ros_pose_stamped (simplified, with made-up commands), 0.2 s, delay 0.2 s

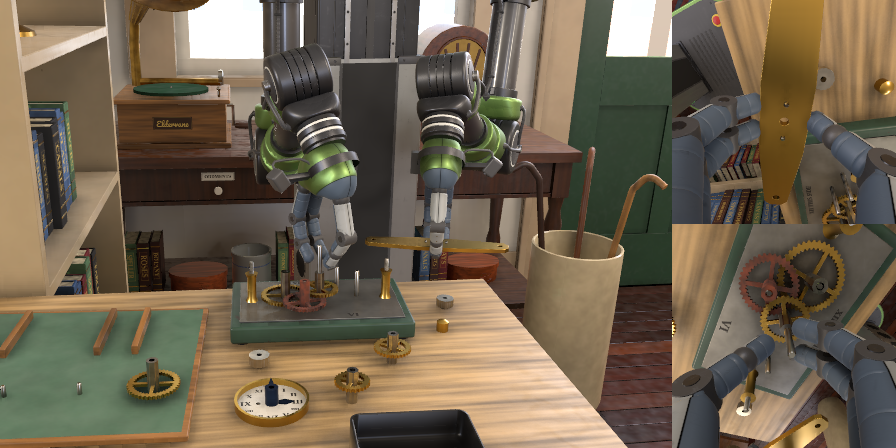R 424 -264 98, -6 -2 -100, -94 -33 7, 13, tips 0 -16 146, 12 15 146, -12 14 146. L 399 -79 88, -2 2 -100, 88 -47 -3, 32, tips 0 25 146, 12 -24 146, -12 -24 146. Base. Camera 1265 -559 441, -89 33 -32, 34 94 2
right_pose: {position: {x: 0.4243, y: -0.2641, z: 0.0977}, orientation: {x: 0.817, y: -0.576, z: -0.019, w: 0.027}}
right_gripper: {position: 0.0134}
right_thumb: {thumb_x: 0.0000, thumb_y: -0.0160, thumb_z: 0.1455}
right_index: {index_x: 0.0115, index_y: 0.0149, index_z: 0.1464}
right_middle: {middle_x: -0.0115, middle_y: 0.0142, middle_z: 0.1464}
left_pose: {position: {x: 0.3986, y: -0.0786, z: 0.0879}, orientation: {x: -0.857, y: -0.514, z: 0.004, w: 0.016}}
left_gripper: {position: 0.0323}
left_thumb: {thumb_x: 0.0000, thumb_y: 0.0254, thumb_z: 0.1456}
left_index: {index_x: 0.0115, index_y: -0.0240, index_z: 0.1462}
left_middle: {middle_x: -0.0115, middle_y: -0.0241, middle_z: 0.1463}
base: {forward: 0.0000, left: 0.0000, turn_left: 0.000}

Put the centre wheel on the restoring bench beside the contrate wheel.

right_pose: {position: {x: 0.4239, y: -0.2643, z: 0.0946}, orientation: {x: 0.817, y: -0.576, z: -0.018, w: 0.027}}
right_gripper: {position: 0.0136}
right_index: {index_x: 0.0115, index_y: 0.0153, index_z: 0.1464}
right_middle: {middle_x: -0.0115, middle_y: 0.0146, middle_z: 0.1465}
left_pose: {position: {x: 0.3984, y: -0.0786, z: 0.0889}, orientation: {x: -0.857, y: -0.514, z: 0.004, w: 0.015}}
left_gripper: {position: 0.0174}
left_thumb: {thumb_x: 0.0000, thumb_y: 0.0065, thumb_z: 0.1396}
left_index: {index_x: 0.0115, index_y: -0.0085, index_z: 0.1414}
left_middle: {middle_x: -0.0115, middle_y: -0.0089, middle_z: 0.1419}
base: {forward: 0.0001, left: 0.0000, turn_left: 0.000}
